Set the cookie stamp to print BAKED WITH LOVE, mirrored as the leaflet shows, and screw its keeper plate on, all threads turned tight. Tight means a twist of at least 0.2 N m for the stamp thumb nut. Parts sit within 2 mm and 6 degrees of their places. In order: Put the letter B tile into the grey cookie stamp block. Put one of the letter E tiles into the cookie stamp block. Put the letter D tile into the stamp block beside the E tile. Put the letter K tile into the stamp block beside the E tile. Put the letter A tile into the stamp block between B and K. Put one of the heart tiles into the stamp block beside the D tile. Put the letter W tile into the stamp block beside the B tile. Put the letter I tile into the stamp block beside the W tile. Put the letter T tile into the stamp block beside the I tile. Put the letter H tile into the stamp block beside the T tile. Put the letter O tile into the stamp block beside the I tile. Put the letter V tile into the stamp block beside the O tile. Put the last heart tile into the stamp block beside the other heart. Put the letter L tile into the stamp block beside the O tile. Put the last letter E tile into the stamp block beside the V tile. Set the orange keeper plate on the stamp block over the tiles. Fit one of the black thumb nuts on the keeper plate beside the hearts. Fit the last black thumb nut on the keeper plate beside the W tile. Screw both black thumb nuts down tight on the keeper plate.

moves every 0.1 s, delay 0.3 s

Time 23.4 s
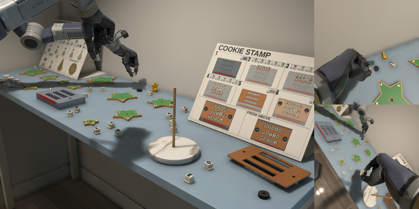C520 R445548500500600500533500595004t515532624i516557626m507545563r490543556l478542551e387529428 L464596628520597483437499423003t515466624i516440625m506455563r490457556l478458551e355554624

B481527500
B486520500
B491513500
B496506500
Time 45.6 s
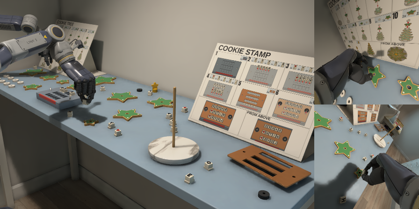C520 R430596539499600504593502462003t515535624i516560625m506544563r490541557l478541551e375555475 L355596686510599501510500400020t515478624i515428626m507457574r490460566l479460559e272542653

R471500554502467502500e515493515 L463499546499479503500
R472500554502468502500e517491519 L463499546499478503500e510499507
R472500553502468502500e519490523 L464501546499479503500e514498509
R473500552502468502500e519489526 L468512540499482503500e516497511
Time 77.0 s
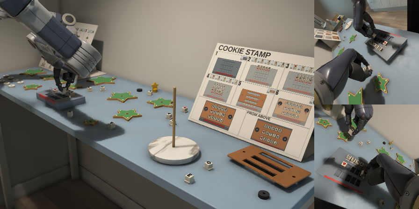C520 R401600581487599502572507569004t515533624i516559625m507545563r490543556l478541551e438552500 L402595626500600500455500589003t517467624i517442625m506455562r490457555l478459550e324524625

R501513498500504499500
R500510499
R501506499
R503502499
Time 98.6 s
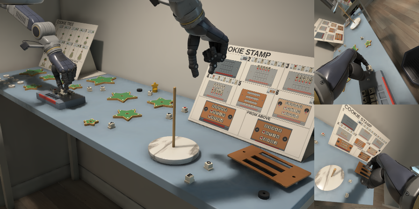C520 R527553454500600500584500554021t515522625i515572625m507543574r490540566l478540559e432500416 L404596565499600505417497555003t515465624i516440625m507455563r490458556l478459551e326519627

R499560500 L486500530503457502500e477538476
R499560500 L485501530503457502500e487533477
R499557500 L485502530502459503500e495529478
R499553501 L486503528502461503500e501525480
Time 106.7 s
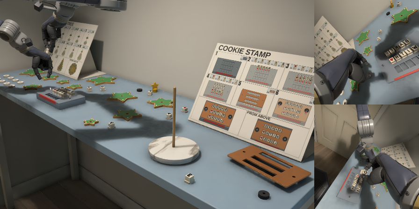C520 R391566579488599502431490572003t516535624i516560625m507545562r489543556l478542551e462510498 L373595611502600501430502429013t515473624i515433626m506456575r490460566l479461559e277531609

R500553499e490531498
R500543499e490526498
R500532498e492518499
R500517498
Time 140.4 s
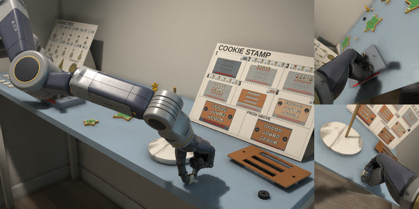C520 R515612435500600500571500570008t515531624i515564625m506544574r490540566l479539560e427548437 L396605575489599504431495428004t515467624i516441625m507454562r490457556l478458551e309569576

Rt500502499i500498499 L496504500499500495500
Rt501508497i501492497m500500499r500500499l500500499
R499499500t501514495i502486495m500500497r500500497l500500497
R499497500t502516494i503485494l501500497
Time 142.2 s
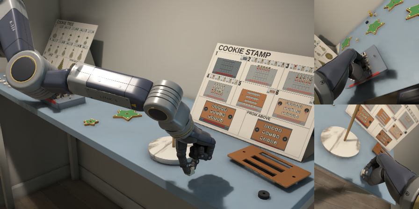C520 R515607436500600500571500570003t515535623i516561625m507545563r490542557l478541552e426548435 L395606576501600502431502427004t515467624i516442625m507454562r490457556l478458551e303565585

R499458500 L497500498t500501500i500499500
R498450500e498489487 L497498499t500503500i500498500
R498443500e501484485 L497494499t500504500i500497499
R498440500e504482486 L498489499t500505500i499495499m500500501r500500501l500500501
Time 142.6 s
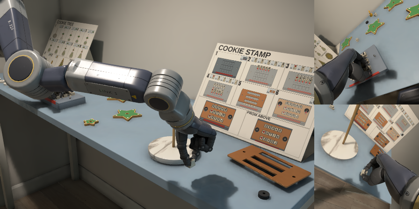C520 R515597436500600500571500570003t515535623i516561625m507545563r490543556l478541551e425547433 L395606575501600502431502427005t515468624i515440626m507454562r490457556l478458551e303565585

R499439500e508479487 L499483500m500501505r500501502l500502504
R498440501500499500500e509477488 L498480502m500502507r500502506l500501503
R493443507500496500500e508478490 L494482510t500501501m500503506r500501504l501502505
R485448516500491500500 L489486522m499500505l500500503
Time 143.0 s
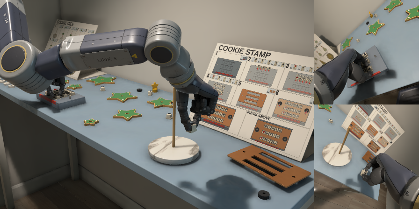C520 R515575436500600500571500570003t515535623i516561625m507545563r490543556l478541551e425542428 L395603575501600502431502427012t515472624i515435625m507455563r490457557l478458551e303565585

R474462528500483499500 L482492537m499500505r500500502l500500503
R465478538500477499500 L476497548m499499504l500500502
R460491544501474500500e495510502 L473499553m500500502r500500502e461472519
R459498545501473500500e495511504 L473499554m500499501r500500502
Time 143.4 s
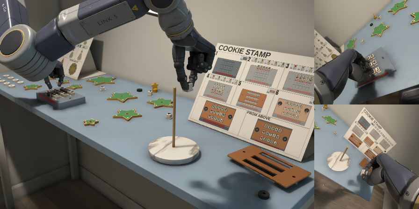C520 R509550442501600499561500580003t515535623i516561625m507545563r490543556l478541551e427533424 L391596584501600502431502427014t514474625i515433625m506457572r490459562l478460557e298561590

R459501545501472500500e496512506 L473499553r500500502l501500501
R460501545501472499500e499512508 L473499553
R460501545501473499500e501511510 L474500553r500501501
R460500546501473500500e504510511 L476500549r500501501l500501501
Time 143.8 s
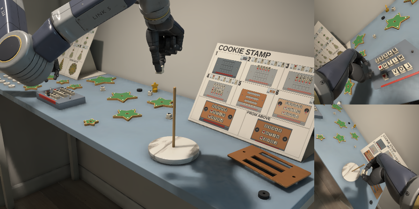C520 R492548462503600500525499597003t515535623i516561625m507545563r490543556l478541551e425538425 L379596608501600501431501427014t514474625i515433625m506457574r490459564l478460558e282549597

R459500546501472500500e507508511 L480499540
R459501546502472500500e507500505 L485499529
R460500545502472500500e509489498 L492499515
R460500545502473500500e514482496
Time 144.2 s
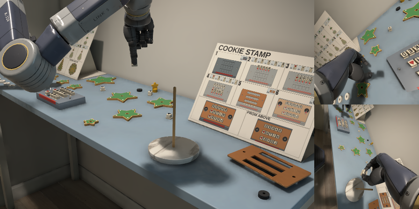C520 R475548481504600502484499599003t515535623i516561625m507545563r490543556l478541551e426542430 L370596628501600501431501427014t514474625i515433625m506456574r490460566l479461560e273537600

R460501545502473500500e520483502
R460500545502473500500e526481508
R460500546502472501500e531484517
R460500546502472501500e534491530
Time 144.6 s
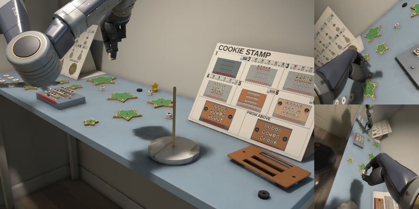C520 R458548501503600504446498584003t515535623i516561625m507545563r490543556l478541551e432536429 L368595632501600501431502427014t514474625i515433625m506456574r490460566l478461560e271535601

R460500546503473501500e534496540
R459500546503473501500e533496547
R459500545502473500500e532494554
R460500544502473500500e528492561
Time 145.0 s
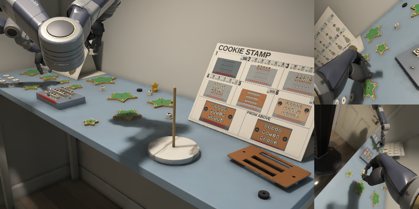C520 R441548521500600507417496555003t515535623i516561625m507545563r490543556l478541551e447531441 L368596632501600502431502427014t514474625i515433625m506456574r490460566l478461560e271535601

R460499544502473501500e522491566
R460499544502474501500e515490571
R461500544502474501500e507489574
R461500544501473501500e499488576
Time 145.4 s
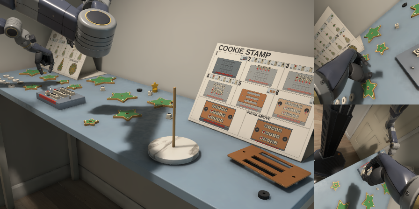C520 R426548539497600508402496522003t515535623i516561625m507545563r490543556l478541551e457528459 L368595632501600502431502427014t514474625i515433625m506456574r490460566l478461560e271535601

R460499544501473501500e490486577
R460500544502473501500e481486574
R460500544502473501500e471486572
R461503543502474501500e463485568
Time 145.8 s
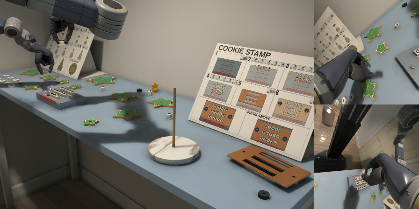C520 R407548561492599506403494476003t515535623i516561625m507545563r490543556l478541551e459521500 L368596633501600502431502427014t514474625i515433625m506456574r490460566l478461560e271535601

R464514539501476501500e458490558
R469528532501479500500e457497546
R480543520501487500500e468508526
R492554508501494500500e481518509
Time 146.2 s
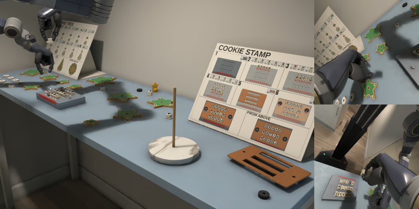C520 R390551580488599504420493441003t515535623i516561625m507545563r490543556l478541551e444516529 L368596633501600502431502427014t514474625i515433625m506456574r490460566l478461560e271535601

R499559500t503514496i502484494e489524499
R501559498e490524497 L501499498
R501557498e488522498
R499553499e486518500
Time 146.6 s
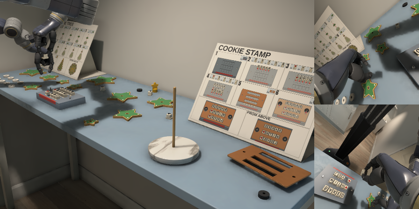C520 R384569587488599502429492430003t516535623i516561625m507545563r490543556l478541551e435519536 L368596633501600501431502427014t514474625i515433625m506456574r490460566l478461560e271535601

R499542499
R500530498
R501516498
hold
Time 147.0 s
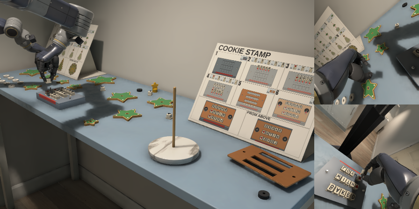C520 R384595586488599502428493431003t517535624i516560625m507545562r490543556l478541551e428530536 L368596633501600501431502427014t514474625i515433625m506456574r490460566l478461560e271535601

hold
Rt500515495
hold
hold
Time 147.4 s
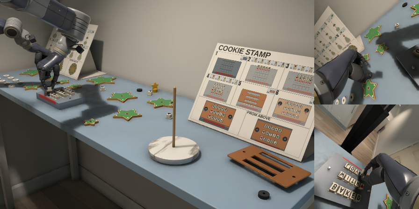C520 R385600586488599503428493431003t517535624i516560625m507545562r490543556l478541551e427532536 L368596633501600502431502427014t514474625i515433625m506456574r490460566l478461560e271535601

R500499498 L500499498
hold
R500500497
L500500498
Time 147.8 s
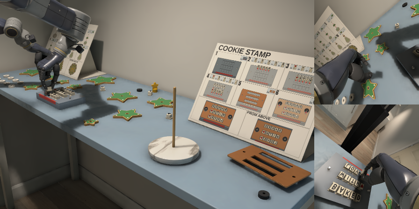C520 R385600586488599503428493431003t516535624i516560625m507545562r490543556l478541551e427532536 L368596633501600501431502427014t514474625i515433625m506456574r490460566l478461560e271535601

hold
hold
R501502500500498501500 Lt500508500i500492501
R502505501500496502500 Lt500512500i500488501
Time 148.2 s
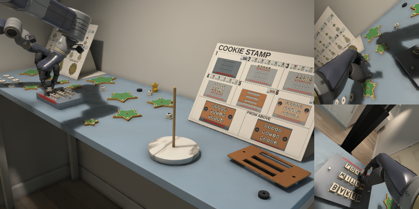C520 R385600586488599503428493431003t516535624i516560625m507545562r490543556l478541551e427532535 L368596632501600501431502427014t514474625i515433625m506456574r490460566l478461560e271535600

R501507501 Li500489500
R500508499
R500508498
R500507498
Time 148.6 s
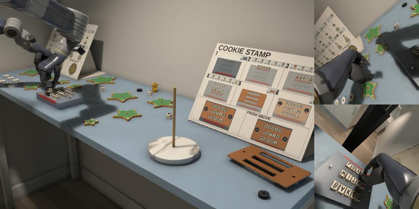C520 R385602587486599502431492428003t516535624i516560625m507545562r490543556l478541551e424532537 L368596632501600501431502427029t514484625i515422626m506456574r490460566l478461560e271535600

R502504499
R503501499500500499500
R501500499499500495500
R498501499498500490500
